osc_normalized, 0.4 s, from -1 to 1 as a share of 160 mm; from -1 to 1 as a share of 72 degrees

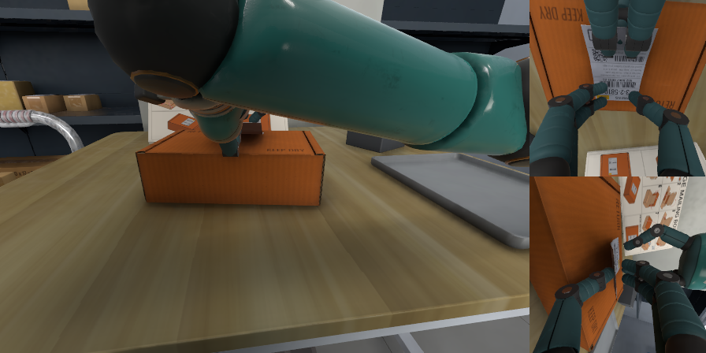R 549 -4 117, 92 -11 -37, 37 -5 93, 9, tips 0 -13 144, 12 13 146, -12 13 146. L 621 -13 118, 0 1 -100, 15 99 1, 29, tips 0 24 145, 12 -22 147, -12 -23 146. Base. Head -6 22. Camera 182 -10 176, 92 -10 -37, -10 -99 0

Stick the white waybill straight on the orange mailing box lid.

[0.000, 0.000, -0.003, 0.000, 0.000, 0.000, 0.71, 0.000, -0.024, 0.013, 0.000, 0.000, 0.000, 0.000, 0.001, 0.006, 0.000, -0.001, -0.194, 0.000, 0.000, 0.000, 0.53, 0.000, 0.000, 0.000, 0.000, 0.000, 0.000, 0.000, 0.000, 0.000, 0.000, 0.000, 0.000, 0.000, 0.000]
